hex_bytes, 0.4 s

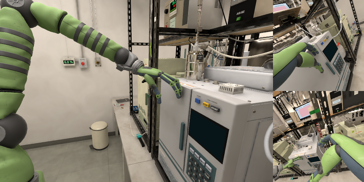R 22 -141 102, 3 63 77, 100 -4 0, 118, tips 15 -28 141, 23 110 144, 6 110 144. L 95 164 491, 33 93 -16, -84 37 40, 67, tips 16 -33 147, 24 -114 143, 6 -115 144. Camera 1363, 0 25 97, 100 1 0

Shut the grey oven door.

8047F68008008008000008008008008008008008008008007F77F38078168088176DE8008008008008008007E07DB7FB
